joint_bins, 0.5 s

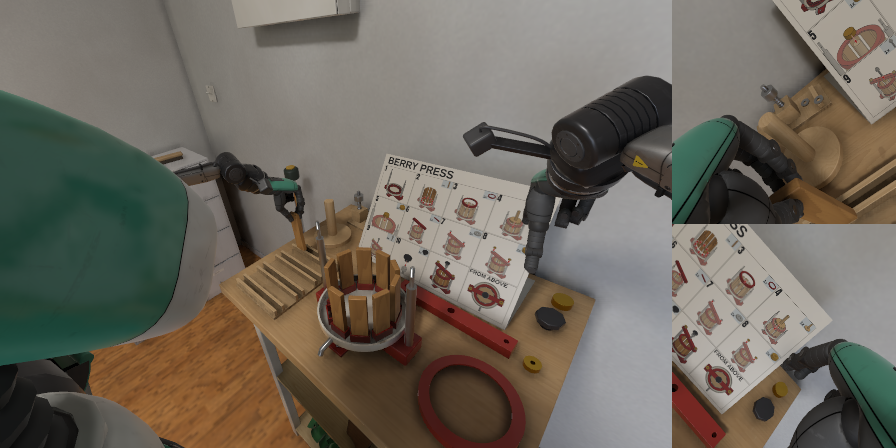R joints 133 64 -100 106 -97 76 -136, 559 -262 293, 0 0 -100, 100 -1 0, 96, tips 15 -12 123, 23 106 124, 6 106 125, -10 40 66, -21 39 60. L joints 114 57 -105 85 88 -42 12, 672 270 156, 12 -3 -99, -94 33 -12, 5, tips 15 -35 124, 24 -55 125, 6 -55 125, -10 -40 61, -21 -40 55. Torso joints 177. Base. Camera 119 -205 580, 71 44 -54, 47 -88 -10

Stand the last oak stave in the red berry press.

127 128 127 128 127 127 128 255 128 128 128 128 128 128 128 128 128 128 128 128 128 128 128 139 161 138 205 129 115 124 0 128 128 128 128 129 128 128 128 128 128 128 126 128 127 126 129 128 128 128
